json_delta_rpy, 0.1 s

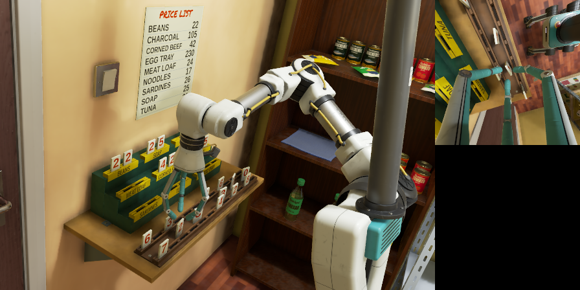R 493 68 79, 0 0 -100, -76 65 0, 29, tips 0 -21 200, 18 11 200, -18 10 200. Base. Camera -80 733 711, 54 -72 -43, -74 -65 17

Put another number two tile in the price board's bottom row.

{}
